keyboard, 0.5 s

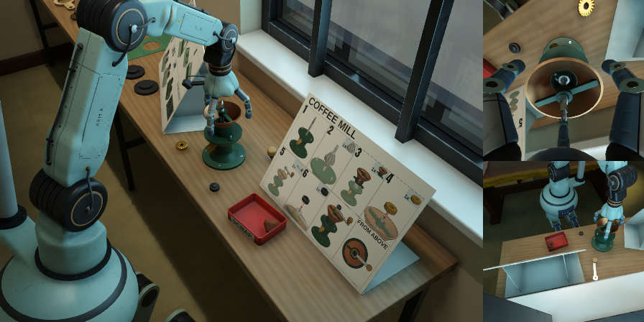R -58 838 1108, 1 100 0, 41 0 91, 129, tips 0 -72 146, 62 36 147, -63 37 147. Camera 988, 0 67 74, 100 1 0

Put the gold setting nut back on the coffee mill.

> a10 r70 w3 x16 thumb 0 12 0 index -10 -6 0 middle 10 -6 0
